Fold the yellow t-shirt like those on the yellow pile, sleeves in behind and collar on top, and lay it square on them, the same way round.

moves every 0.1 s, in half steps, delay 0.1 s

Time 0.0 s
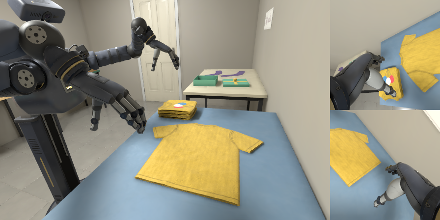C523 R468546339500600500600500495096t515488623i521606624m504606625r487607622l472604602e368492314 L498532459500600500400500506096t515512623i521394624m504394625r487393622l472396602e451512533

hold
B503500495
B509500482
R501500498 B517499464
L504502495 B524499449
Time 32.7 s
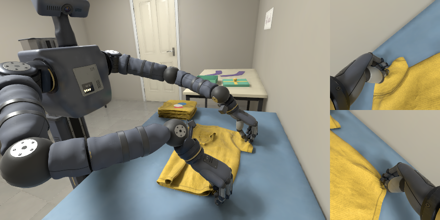C523 R530605339504600498592495462000t517555618i524558626m505546621r488549622l472551609e431551317 L578605402504600498408504538000t520449620i527440626m504450622r487448622l472446609e507546477

Lt501477486i491521491
hold
hold
Li495523490
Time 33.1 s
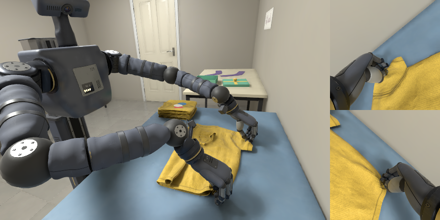C523 R530605339504600498592495462000t517555618i524558626m505546621r488549622l472551609e431551317 L578605402504600498408504538000t517447619i525440626m503450622r487449622l472447609e507546477

hold
hold
Li500527489
hold
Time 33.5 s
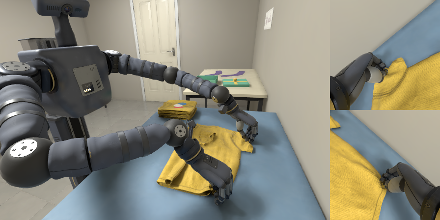C523 R530605339504600498592495462000t517555618i524558626m505546621r488549622l472551609e431551317 L578605402504600498408504538000t517447619i517437627m503449622r487449622l472447609e507546477

hold
hold
R500510500500500500500 L496508500502500501500l500501500
R497508501 L493502502501500498500
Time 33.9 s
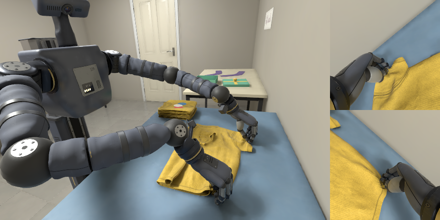C523 R530605339504600498592495462000t517555618i524558626m505546621r488549622l472551609e431551317 L578605402504600498408504538000t520445619i528440627m504452621r487449622l472447609e507546477

R497506501499500497500 L491492505500500496500
R497504503498500495500 L490484505500500496500
R495500502498500495500 L487476506498500495500
R495496502498500495500 L485472505498500493500
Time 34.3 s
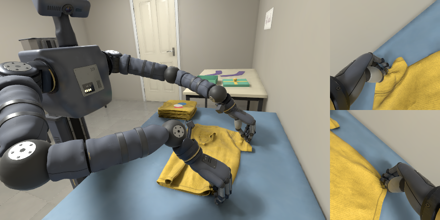C523 R530605339507600497592492462000t517555618i524557626m505546621r488549622l472551609e430552316 L576603403507600498408507538000t519445619i528440626m504452621r487449622l472448609e507546481

R495494502497500492500 L480470507497500492500
R495492502497500492500 L475470509497500492500
R492490503497500490500 L471470512497500490500m501502500
R492490503495500490500 L467470513497500490500
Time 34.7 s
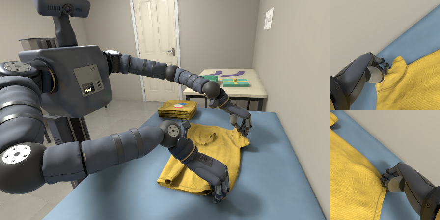C523 R529604340512599495592487462000t517555618i524557626m505546621r488549622l472551609e428553315 L572597404513599495408513538000t519445619i528440626m504452621r487449622l472448609e507544488

R492492503495500490500 L464472514495500491500
R492494503495500490500 L463474513495500491500m500503499r500501500e495494539
R490494503495500490500 L460478514495500490500e494494536
R490494505495500490500 L457482515495500490500
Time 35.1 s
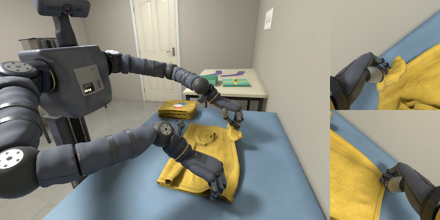C523 R527602340520598492590478463000t517556618i524557626m505546621r488549622l472551609e425554314 L565590407520598492410522537000t520445619i528440626m504452622r487449622l472448609e506544497

R490496505497500490500l500499500 L457488517497500490500
R490496503497500490500 L460490514497500492500
R495498502 L477494508498500495500
L492500503
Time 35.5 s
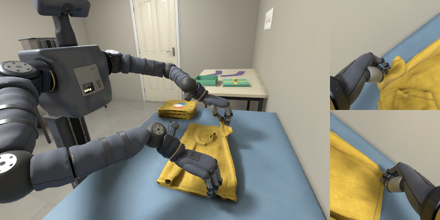C523 R525601341528596489588470463000t517556618i524557626m505546621r488549622l472551609e421555313 L556587411528595489412530536000t519445619i528440626m504452622r487450622l472448609e504544505

hold
hold
Rt502515491i496480491m500499500r500502500l501503500
Rt501507495i496484494m500501501
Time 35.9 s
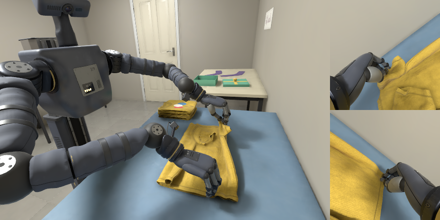C523 R525601341528595489588470463000t516556618i524557626m505546621r488549622l472550609e421556313 L555587411528595489412530536000t519445619i528440626m504452622r487450622l472448609e504545506

Rt500498500i496493498m500503502l500502500
R500498500t499493502i497502501m500505502r500503500l499502500
R501492498501500503500t499479506i501511504m499514504r499513501l497512502
R503484497502500505500t499465506i501526504m499525504r500524501l499525501
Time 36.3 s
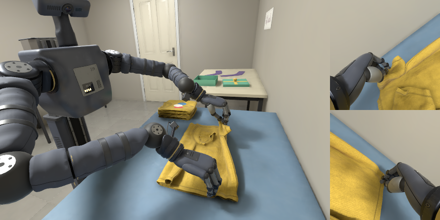C523 R525601341528595489588470463000t515557616i523549624m504547622r488551622l472553609e421556313 L555587411528595489412530536000t519445619i528440626m504452622r487450622l472448609e504545505

R506480496503500508500t498458506i502529504m499530504r500526500l500524500
R506478496505500510500i502526504m499524503r501516499l501517499 L497496501
R509472495504500512500t499478501i499514500m500514500r500510499l502510499 L495492502499500497500
R511470494504500512500t500490501i498507499 L491488505497500497500
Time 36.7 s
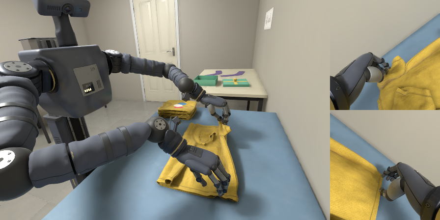C523 R526597340523597491590476463040t513520622i525576628m503575626r487578622l471579610e423552312 L555587411528595489412530536000t519445619i528440626m504452622r487450622l472448609e504545506

R514470492504500512500t501495501l501503499 L484494509498500495500
R514470492506500513500i499501499 L479498509498500495500
R516472493506500513500i499500499 L475500509498500495500
R518476492505500510500t501500501 L472502511497500492500
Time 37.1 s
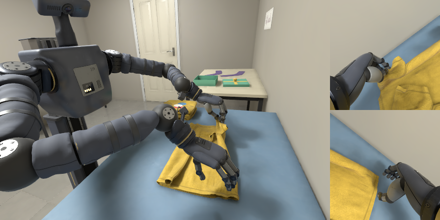C523 R528590339513599495591486462057t514511623i523583627m503582626r487582622l472584609e428548313 L552585413531594487413534536000t519445619i528440626m504452622r487450622l472448609e503545508

R518480492503500510500i499500499m501500500 L470508512497500492500
R516486491503500510500t501501501i499500499 L470512512497500492500
R513490494 L470516512497500492500
R509494495503500503500 L470518510497500492500
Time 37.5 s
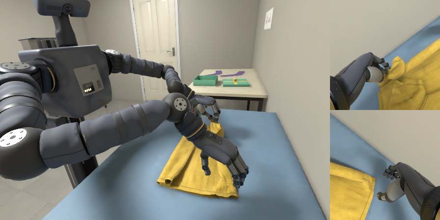C523 R532586337505600498592495462056t514511624i521582626m504582626r487582622l472585609e433544315 L546586415537592485415540535000t519445619i528440626m504452622r487450622l472448609e500548512

R505496498501500503500 L472520511497500492500e489512511
L475522509498500493500
L477520508497500492500
L480522507497500492500
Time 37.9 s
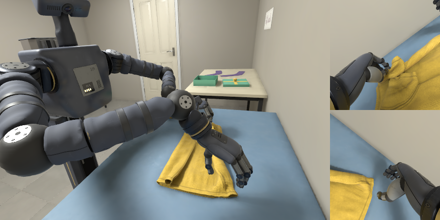C523 R533585337503600499592497462056t515512624i521582626m504582626r487582622l472585609e434543316 L540591417542589483418546534000t519445619i528440626m504452622r487450622l472448609e498551515

L483522506498500493500
L485520505498500493500
L488518504498500495500
L491514505498500495500
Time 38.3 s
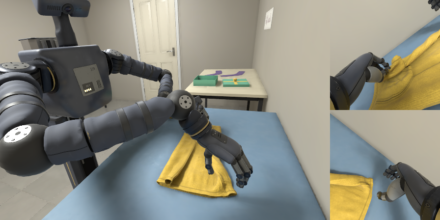C523 R533585337503600499592497462056t515512624i521582626m504582626r487582622l472585609e434543316 L536595419547586481420551533000t519445619i528440626m504452622r487450622l472448609e495555517

L494512504
L496508500499500497500
L498504499
hold
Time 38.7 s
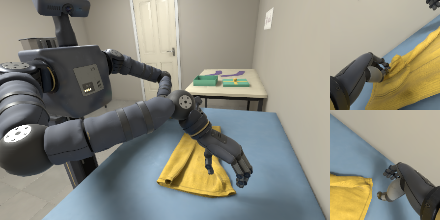C523 R533585337503600499592497462056t515512624i521582626m504582626r487582622l472585609e434543316 L535598419550584480422554532000t519445619i528440626m504452622r487450622l472448609e494557517

hold
hold
L504494500499500502500
L510490495500500504500
L517488494502500505500
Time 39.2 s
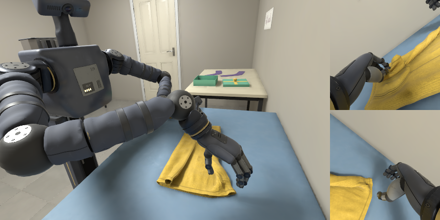C523 R533585337503600499592497462056t515512624i521582626m504582626r487582622l472585609e434543316 L535598419549585480422553532000t519445619i528440626m504452622r487450622l472448609e494557518

L520486493504500506500
L521482491503500508500e516478491
L525480491503500510500
L530482490505500510500
